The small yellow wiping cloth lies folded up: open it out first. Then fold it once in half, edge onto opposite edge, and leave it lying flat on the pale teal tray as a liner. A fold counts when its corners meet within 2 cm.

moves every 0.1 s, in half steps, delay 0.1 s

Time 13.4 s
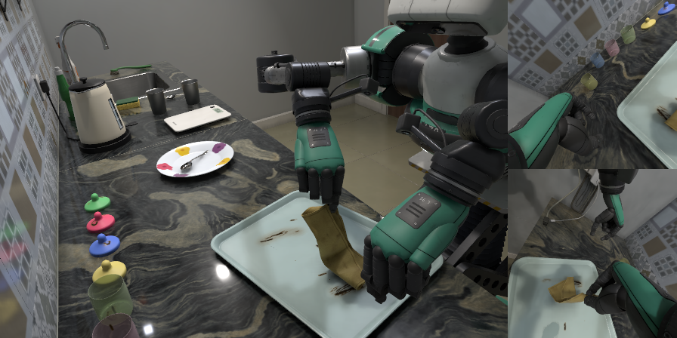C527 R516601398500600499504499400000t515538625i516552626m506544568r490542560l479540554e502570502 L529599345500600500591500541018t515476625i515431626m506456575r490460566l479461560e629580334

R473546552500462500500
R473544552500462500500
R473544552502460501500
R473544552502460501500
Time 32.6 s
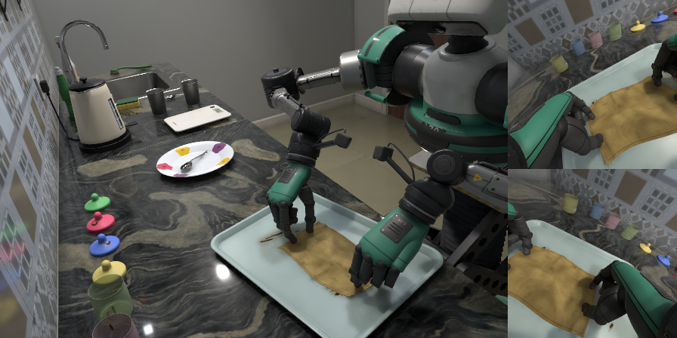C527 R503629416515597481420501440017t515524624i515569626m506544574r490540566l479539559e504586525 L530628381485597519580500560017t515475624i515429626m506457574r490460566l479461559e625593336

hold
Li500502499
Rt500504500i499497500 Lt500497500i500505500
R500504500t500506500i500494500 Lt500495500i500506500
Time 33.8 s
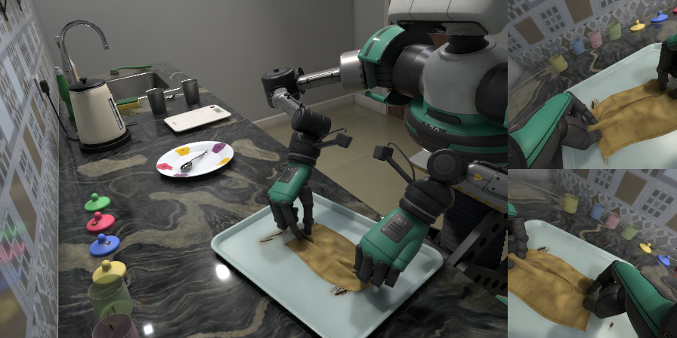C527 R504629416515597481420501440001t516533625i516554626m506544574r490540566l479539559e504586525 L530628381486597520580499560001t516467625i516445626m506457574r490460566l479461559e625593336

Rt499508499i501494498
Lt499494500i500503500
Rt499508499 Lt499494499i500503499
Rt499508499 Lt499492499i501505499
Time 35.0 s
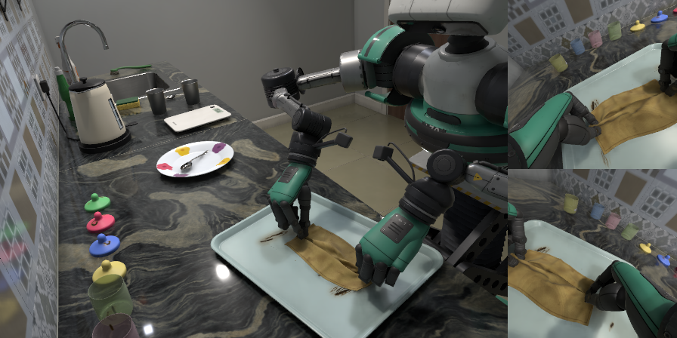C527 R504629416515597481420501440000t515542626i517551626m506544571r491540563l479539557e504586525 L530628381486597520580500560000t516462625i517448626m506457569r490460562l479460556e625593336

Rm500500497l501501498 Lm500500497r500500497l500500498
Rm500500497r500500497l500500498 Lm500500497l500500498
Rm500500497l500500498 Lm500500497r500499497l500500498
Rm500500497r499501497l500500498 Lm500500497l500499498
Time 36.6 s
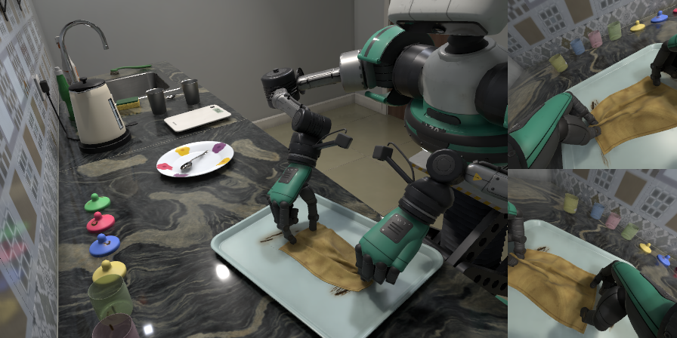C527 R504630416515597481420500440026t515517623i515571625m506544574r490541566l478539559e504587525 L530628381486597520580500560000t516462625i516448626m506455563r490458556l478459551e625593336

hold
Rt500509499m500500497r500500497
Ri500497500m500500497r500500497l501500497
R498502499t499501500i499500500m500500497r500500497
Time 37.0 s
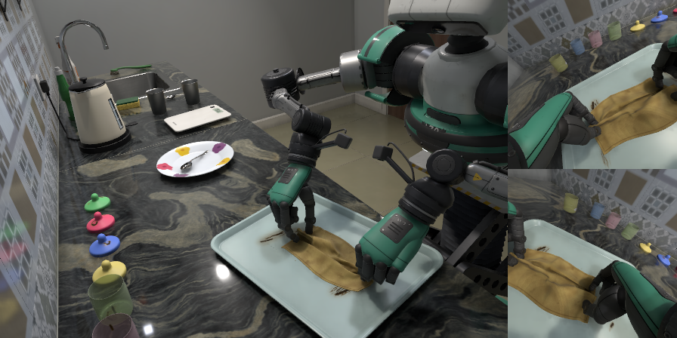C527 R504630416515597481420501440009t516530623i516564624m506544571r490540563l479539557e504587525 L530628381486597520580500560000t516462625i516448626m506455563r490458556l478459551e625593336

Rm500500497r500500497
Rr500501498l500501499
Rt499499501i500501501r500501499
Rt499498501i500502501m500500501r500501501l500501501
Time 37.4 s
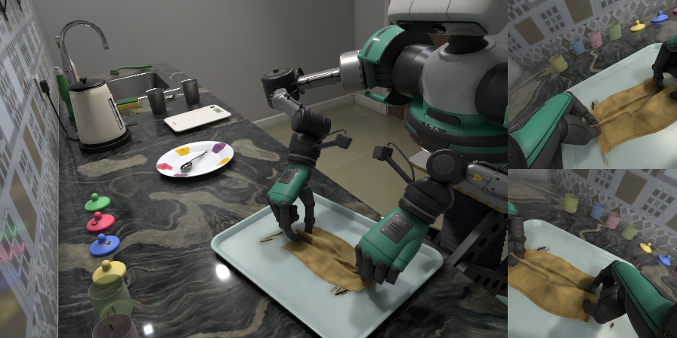C527 R504630416515597481420501440009t516530623i515564624m507544567r490541560l479540554e504587525 L530628381486597520580500560000t516462625i516448626m506455563r490458556l478459551e625593336

Rm500500502
R498504499t499494501i500505501r500500502l500500502
Rt499489501i499510501m500500502r500500502
Rt499487501i499511501m500500502l500500502
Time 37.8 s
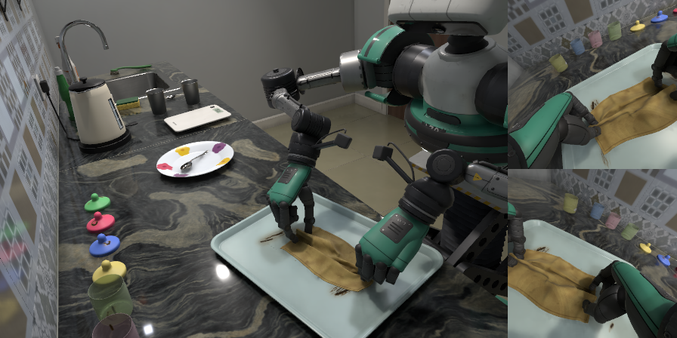C527 R503630416515597481420500440011t516529624i516567625m507544569r490541562l479540556e504586525 L530628381486597520580500560000t516462625i516448626m506455563r490458556l478459551e625593336

Rt499488500i499511500m500500502r499500502
R500506500t499490500i500508500m500500502l500500502
Rt499492500i500506500m500500504r500500502
Ri500505500
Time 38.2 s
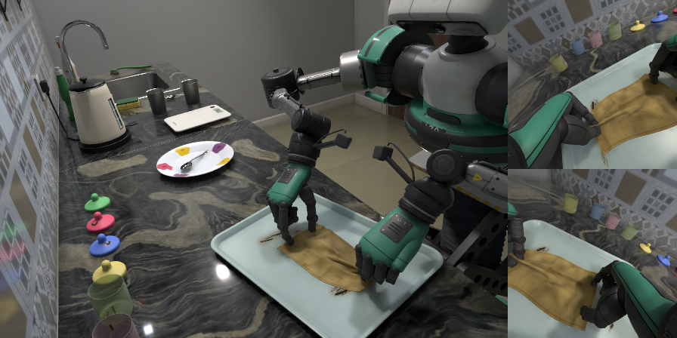C527 R503629416515597481420500440027t515518624i515577625m507544572r490541564l478540558e504586525 L530628381486597520580500560000t516462625i516448626m506455563r490458556l478459551e625593336

Rt499494500l500499501
Rt499494500r500499501
hold
Rt500501500i500499500
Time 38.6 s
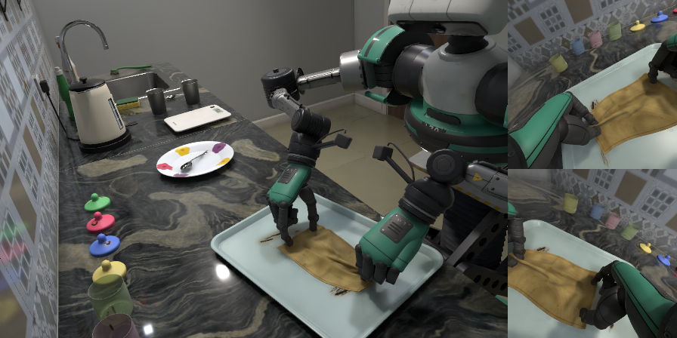C527 R504630416515597481420500440031t515515624i515579625m507544575r490541565l478539559e504586525 L530628381486597520580500560000t516462625i516448626m506455563r490458556l478459551e625593336

Rt500507500i500494500m500500498r500500499l501500499
Rt500510499i500491499m500500497r500500497l501501497
Rt500510499m500500497
Ri501495499m500500497r500500497l501500497
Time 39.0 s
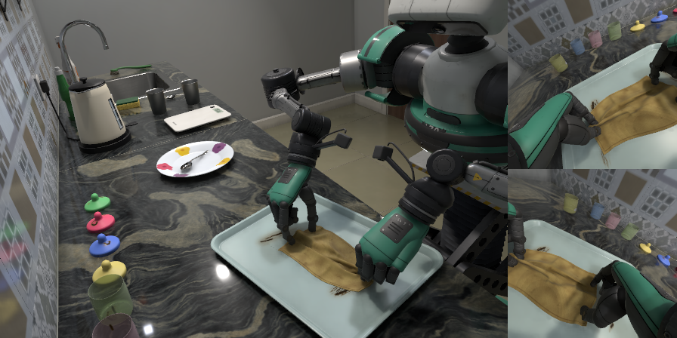C527 R504630416515597481420501440022t516521624i515573625m507544572r490540564l479540557e504586525 L530628381486597520580500560000t516462625i516448626m506455563r490458556l478459551e625593336

Ri500498500m500500497r500500497l500500498
Rt499501501i500500501m500500497l500500498
Rt499498501i499503501r500501498
R500504500499500502500t499497501i499504501r500501500l500500501
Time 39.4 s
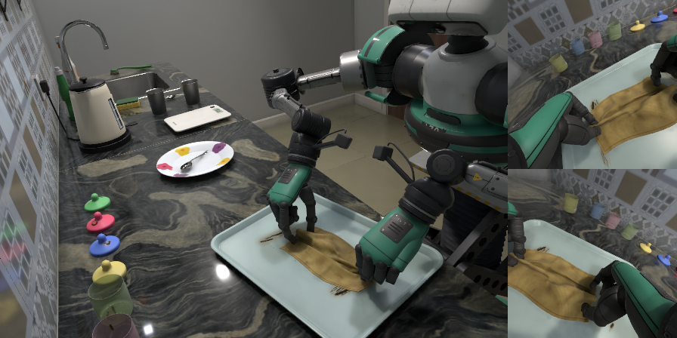C527 R504630416515597481420501440018t516524624i516570625m507544569r490540561l479540555e504587525 L530628381486597520580500560000t516462625i516448626m506455563r490458556l478459551e625593336

R500506500497500505500t499493501i499507501m500500502r500500502
R502508501497500505500t499487500i500511500m500500505
R502508501498500503500t499485501i500512500m500500506r500500502l500500502
Rt499484501r500500502
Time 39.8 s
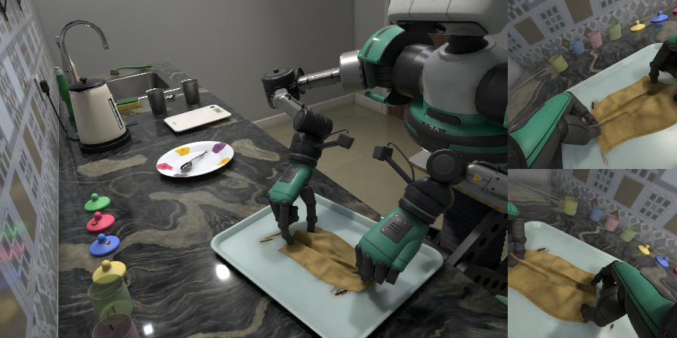C527 R504629416512597479420497440026t516520624i515579626m507544572r490541562l478540556e504587526 L530628381486597520580500560000t516462625i516448626m506455563r490458556l478459551e625593336

Rt498485500l500500502
Rt498485500r500500502l500500502
Rt498486499r500500502
hold
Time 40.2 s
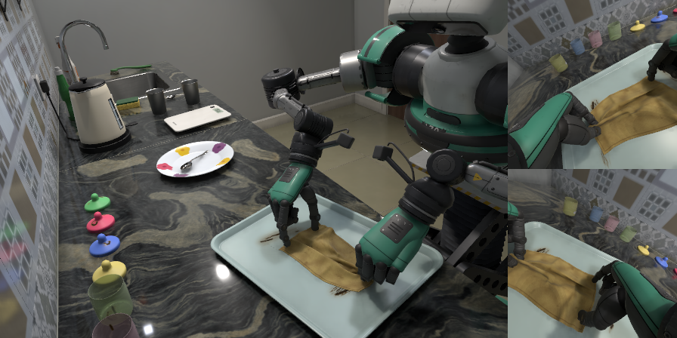C527 R504629416512597479420497440041t516508624i515586626m507544574r490541565l478540559e504587526 L530628381486597520580500560000t516462625i516448626m506455563r490458556l478459551e625593336

Rt497491499r500500501l501499501
Rt498500500i500499500
Rt499508501i501494500m500500498r500500499l501500499
Rt499511501i501492500m500500497r500500497l501500497
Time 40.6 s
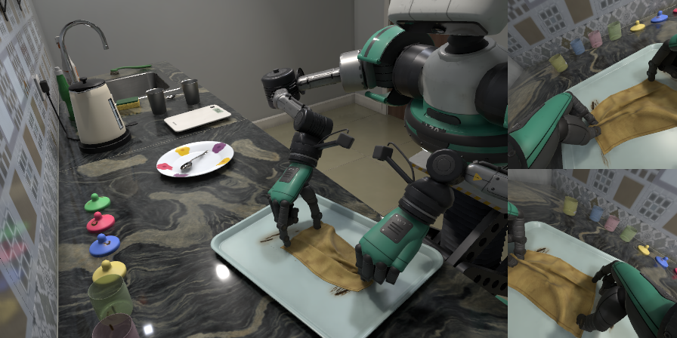C527 R504629416512597479420497440044t516505624i515585626m507544574r490541566l479539560e504587526 L530628381486597520580500560000t516462625i516448626m506455563r490458556l478459551e625593336

Rt500511500i501493500m500500497
R497504498t499509500i500497500m500500497r500500497l500500497
R496492499t499500500i499507500m500500503r500500502l500500502
R496482499l500500502
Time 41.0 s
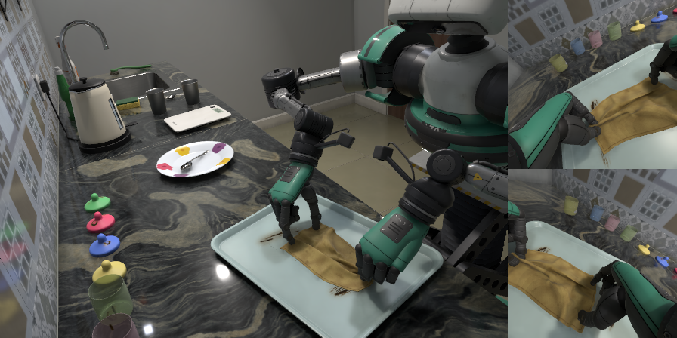C527 R504629416513597479420498440033t516512624i516578626m507544571r491540562l479539556e504587526 L530628381486597520580500560000t516462625i516447626m506455563r490458556l478459551e625593336

R498484499t499495500
Rr499500502l500500502
Rt500499500
Rl500500501 L500500500
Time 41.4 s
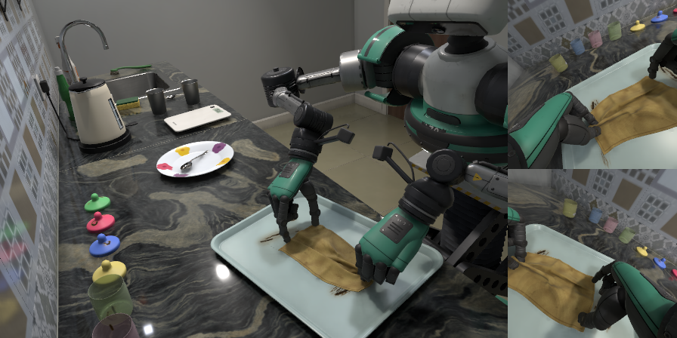C527 R504627416512597479420497440041t515508625i515585626m507544575r490540566l479539559e504586526 L530628381486597520580500560000t516462625i516448626m506455563r490458556l478459551e625593336

hold
hold
L500500500
hold
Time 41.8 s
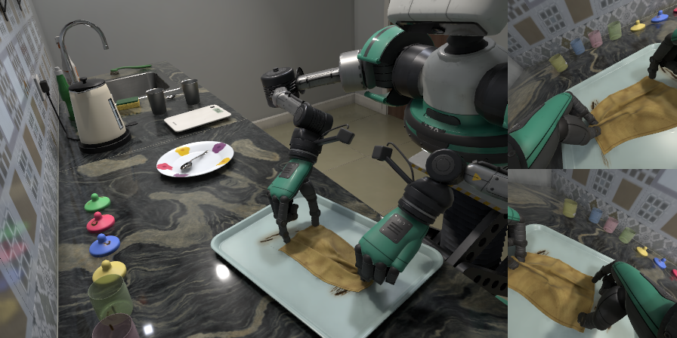C527 R504627416512597479420497440041t515508625i515585626m507544575r490540566l479539560e504586526 L530628381486597520580499560000t516462625i516447626m506455563r490458556l478459551e625593336

Rt500501500i500499500 Lt500490497i502508497
R504494501501500498500t500507500i500493500 Lt500491498i501507498m500500502r500500501l500500501
R509490501503500495500t500511500i500489500 Lm500500503r500501503l500501502
R510490499t500511500i500489500 Lm500501504
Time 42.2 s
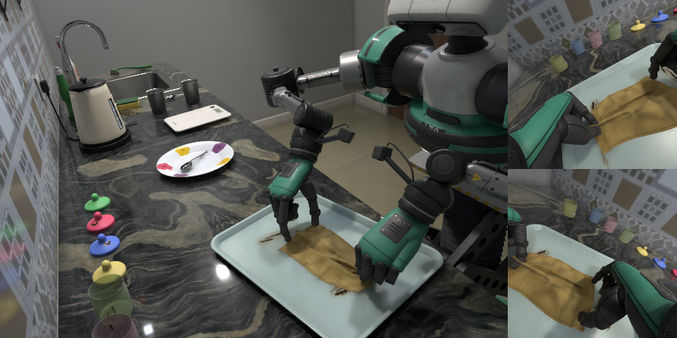C527 R504626416513597479420498440036t515512625i515581626m507544575r490540566l479539560e504586526 L530628381486597520580499560000t516461626i517447626m506455564r490458557l478459552e625593336

Rt500509500i500488500 Lr500501502l501501502
Rt500509500i500494500 Lm500500502r500500502
Rt500505500i500496500 Lm500500501l501500501
Rt500503499i501493499m500500499r500500499l500500499
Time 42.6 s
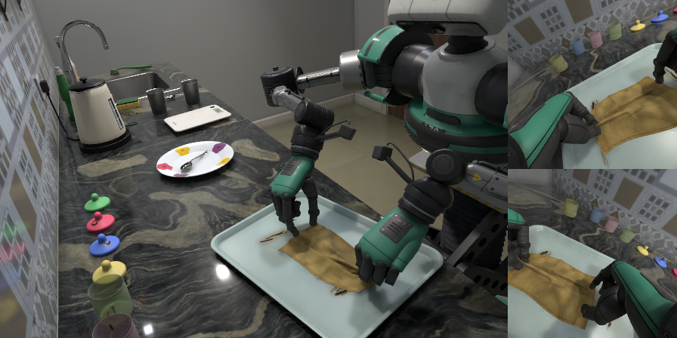C527 R505625416514597480420499440018t515524625i515569626m507544575r490540566l479539560e504585525 L530628381486597520580499560000t516462626i516447626m506456567r490459560l479460554e625593336

R500500500t500501500i500497500m499500500r501500500l500500499
Rt500502499i500497499
Rt500501500i500501500l500500501
Rt500502500l500500501
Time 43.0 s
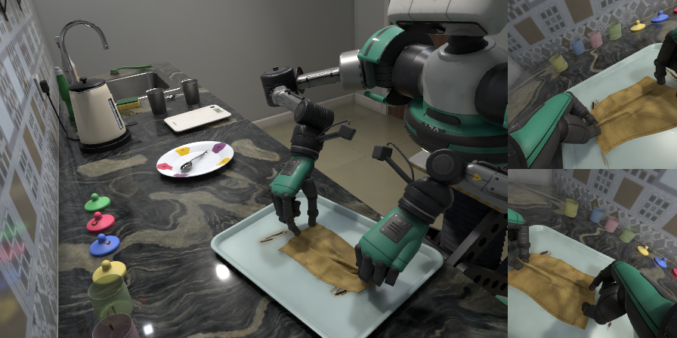C527 R505625416514597480420499440013t515526624i515565625m506544574r491540566l479539559e504585525 L530628381486597520580499560000t516462626i516447626m506456568r490459560l479460554e625593336

Rr499500500
hold
hold
R498502499500496500500t500498500i500503500
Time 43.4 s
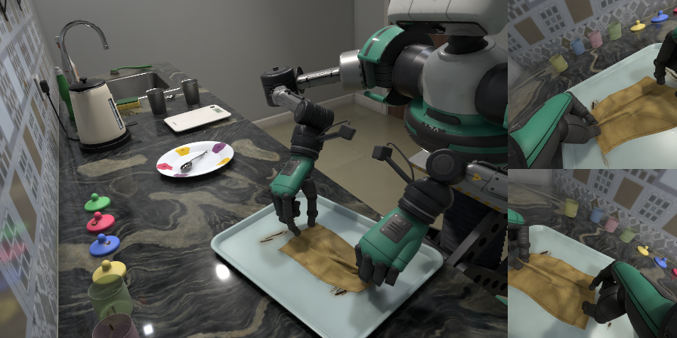C527 R505625416514597480420499440012t515527624i516565625m506544575r490540566l478539560e504585525 L530628381486597520580499560000t516462626i516447626m506456568r490459560l479460554e625593336

R495504497500494500500t500492500i500509500 Lt500491497
R493504496500492500500
R493504496499492502500
R493504496499492502500i499502500
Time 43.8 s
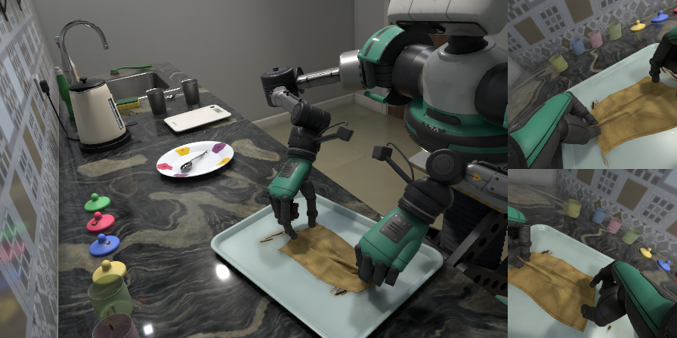C527 R504626415515597481423499436024t515520624i516574625m506544575r490540566l478539560e504586525 L530628381486597520580499560000t516462626i516447626m506456568r490459560l479460554e625593336

R495506497500492500500 Lt500490497i501508498r500500499
R497510498
R498514499
R498514499 Lm500500499
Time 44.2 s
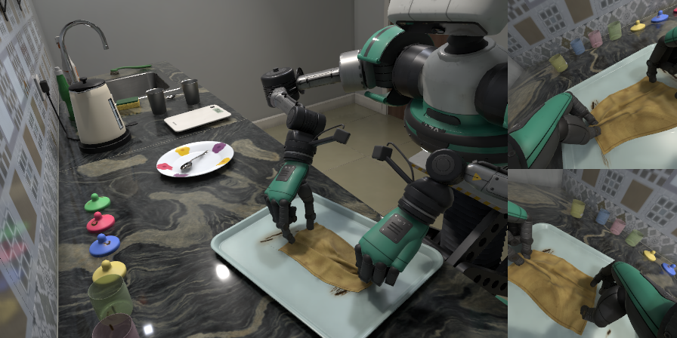C527 R503628415516597481426499433024t515520624i515574625m506544575r490540566l478539560e504586526 L530628381486597520580499560000t516462626i516447626m506456568r490459560l479460554e625593336

R500512500
R500508500
hold
Lt500491498i501507498m500500501
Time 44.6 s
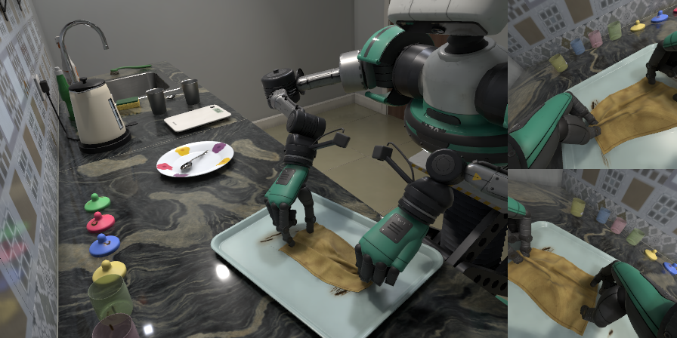C527 R503629415516597481426499433024t515520624i515574625m506544575r490540566l478539560e504587526 L530628381486597520580499560000t516461626i516447626m506456567r490459560l479460554e625593336

hold
Rt500502500i500497500
Rt500505500i500495500 Lr500500501
Lt500491497
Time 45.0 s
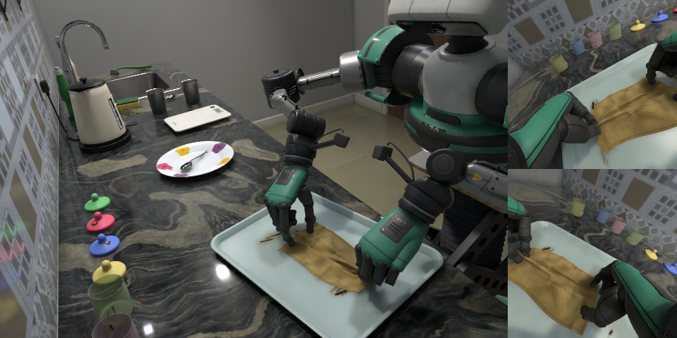C527 R503629415516597481426499433023t515520624i515572625m506544574r490540566l478539560e504587526 L530628381486597520580499560000t516461626i516447626m506456568r490459560l479460554e625593336

Ri500495500
Ri500495500 Lt500492497
Rt500504500i500495500
Rt499504500i500495500
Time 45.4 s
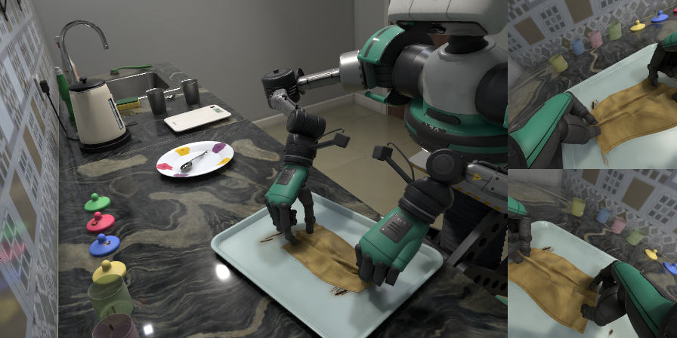C527 R503629415516597481426499433018t516522624i515567626m506544574r490540566l478539560e504587526 L530628381486597520580499560000t516462626i516447626m506456568r490459561l479460554e625593336

Rt499505500i500495500
Rt499505500i500495500
Rt499506500i500494500
Rt499506500i500494500
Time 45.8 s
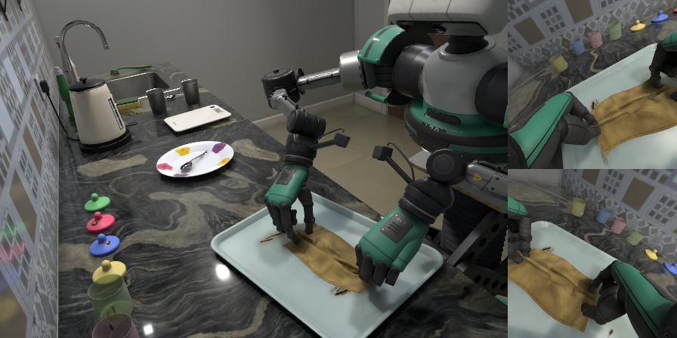C527 R503629415516597481426499433013t516524625i516562626m506544574r490540566l478539560e504587526 L530628381486597520580499560000t516462625i516447626m506456568r490459561l479460554e625593336

Rt499507500i500494500
Rt499507500i501494500
Rt499508499i501494499
Rt499509499i501493499
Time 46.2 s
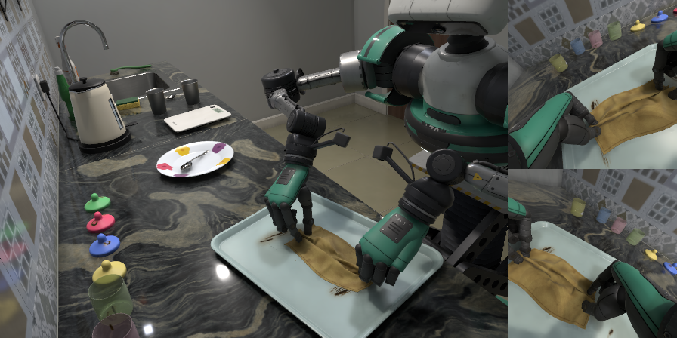C527 R503629415516597481426499433005t516529625i516555626m506544574r490540566l478539560e504587525 L530628381486597520580500560000t516462625i516447626m506456568r490459561l479460554e625593336

Rt499508499i501495499
hold
Rt499506500i501497499
Rt499507499i500497499
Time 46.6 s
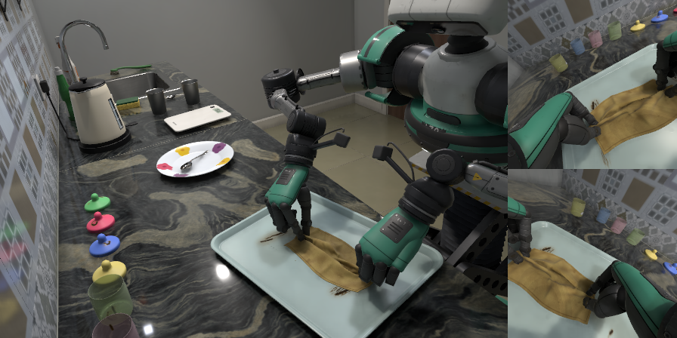C527 R503629415516597481426499433000t516535625i517550625m506544574r490540566l478539560e504587525 L530628381486597520580499560000t516462625i516447626m506456568r490459561l479460554e625593336

Rt499508499
Rt499508499i500499500
Rt500509497i501495498m500500499r500500499l501500499
Rt500514495i502490496m501500497r500500497l501500497
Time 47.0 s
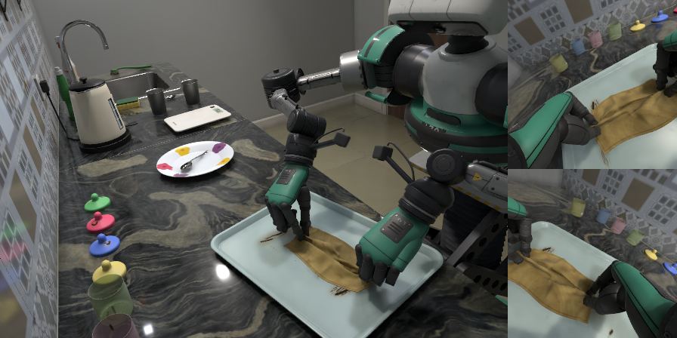C527 R503629415516597481426499433000t516537626i517551626m506544574r490540566l478539560e504587526 L530628381486597520580500560000t516462625i516447626m506456568r490459561l479460554e625593336

Ri502489496
Rt500516495m500500497r500500497l501500497
Ri501490496m500500497r500500497l501500497
Rm500500497
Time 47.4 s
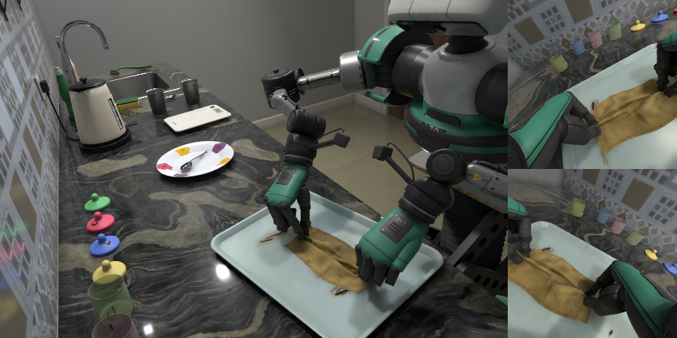C527 R503629415516597481426499433000t516536626i518549625m506544571r490540563l479539556e504587525 L530628381486597520580499560000t516462626i516447626m506456568r490459561l479460554e625593336

Rt500516496m500500497r500500497l500500498
Rm500500497r500501497l500500498
Rm500500497l500500498
Rt500516495m500500497r500501498l500501498
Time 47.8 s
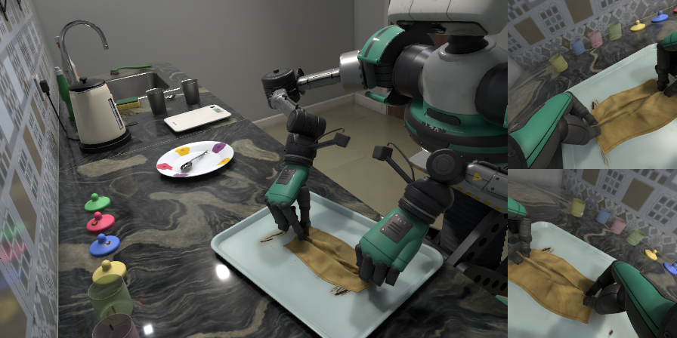C527 R503629415516597481426499433000t516536626i517549625m506544567r490540559l479539554e504587526 L530628381486597520580500560000t516462626i516447626m506456568r490459561l479460554e625593336

Rm500500497r500501498
Rl500501499
Rm500501498r500501499l500501499
Rr500501499
